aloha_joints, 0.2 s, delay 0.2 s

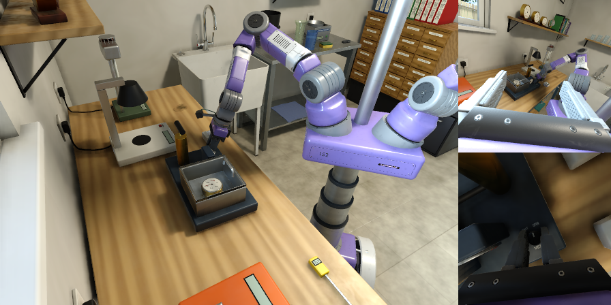R joints -48 -49 -107 132 62 -45 84, 154 -544 65, 16 -33 -93, -90 -44 1, 24. L joints 24 15 13 102 56 95 66, 383 108 484, -16 -99 -7, -98 15 9, 94. Torso joints 346. Camera 990 -216 739, -76 -23 -61, -29 96 1
[0.421, 0.265, 0.226, 1.782, 0.979, 1.665, 1.155, 1.00, -0.844, -0.861, -1.869, 2.302, 1.078, -0.787, 1.462, 0.25, 0.346]

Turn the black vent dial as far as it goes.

[0.422, 0.264, 0.226, 1.784, 0.979, 1.666, 1.154, 1.00, -0.913, -0.903, -1.851, 2.296, 1.099, -0.976, 1.769, 0.18, 0.346]
